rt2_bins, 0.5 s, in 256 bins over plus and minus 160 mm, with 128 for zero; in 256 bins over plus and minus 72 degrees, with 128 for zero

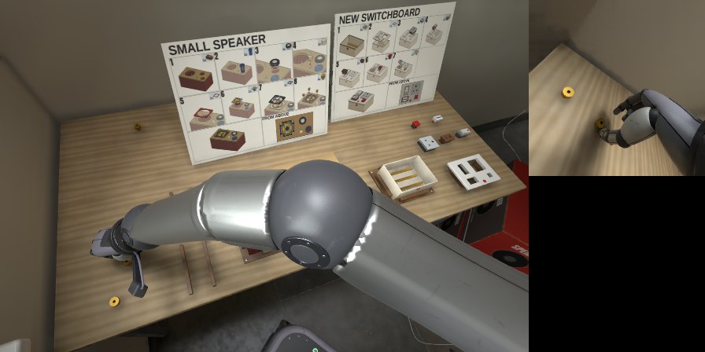R 624 13 48, 0 0 -100, 87 50 0, 19, tips 12 18 104, 12 62 105, 6 37 62, -8 33 56. Base. Camera 346 -8 630, 23 -47 -85, -82 -57 9

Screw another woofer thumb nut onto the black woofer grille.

0 128 128 112 128 128 128 195 128 128 128 128 128 128 128 128 128 128 128 128 128 128 128
